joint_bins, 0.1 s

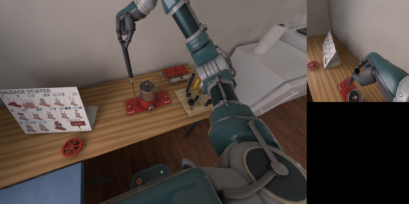R joints 75 33 -37 90 81 -92 25, 581 -62 466, -19 33 -92, 87 50 -1, 5, tips 15 34 124, 15 63 125, 6 45 62, -10 43 56, -22 42 51. Torso joints 760. Base. Camera 122 -26 700, 53 -18 -83, -33 -94 0

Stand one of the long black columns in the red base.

126 128 128 129 127 129 128 0 128 128 128 128 128 128 128 128 128 128 128 128 128 128 128 128 128 128 128
